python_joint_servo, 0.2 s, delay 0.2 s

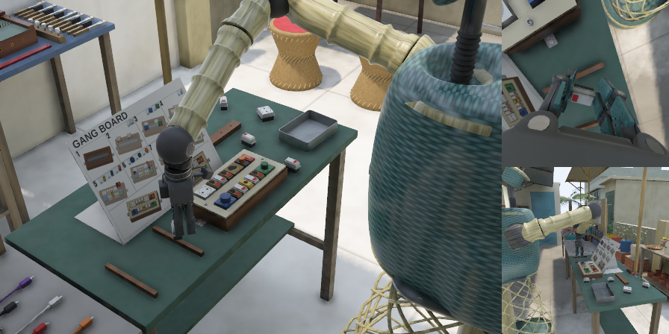R joints 108 4 64 102 -76 -63 50, 603 204 894, 0 0 -100, -64 77 0, 41. Torso joints 641. Base. Camera -111 1146 1905, 39 -71 -59, -88 -47 -2
arm.servo_j([1.888, 0.072, 1.114, 1.782, -1.318, -1.102, 0.880])
arm.gripper.move(0.041)
torso.move(0.641)
base.move(0.000, 0.000, 0.000)

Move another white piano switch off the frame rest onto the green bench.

arm.servo_j([1.946, 0.246, 1.061, 1.908, -1.320, -1.090, 0.986])
arm.gripper.move(0.031)
